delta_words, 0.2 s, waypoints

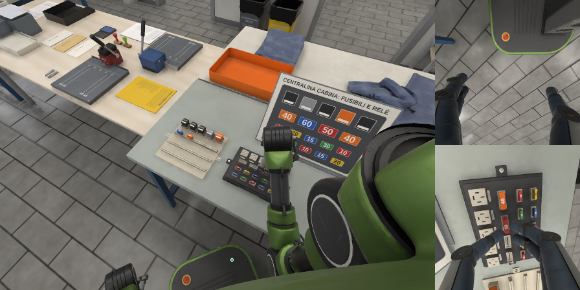R 186 683 360, -6 99 -10, -49 -12 -86, 12, tips 0 -14 144, 12 14 146, -12 15 145. L -272 935 -68, -4 100 3, 24 4 -97, 126, tips 0 75 145, 12 -74 147, -12 -74 147. Base. Head -21 56. Camera 1566, 0 83 56, 100 0 0

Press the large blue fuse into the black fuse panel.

R left 38 up 14 away 21 tipaway 0 open 5t500497501i500502501m500502501 L right 0 B500500500 E500500
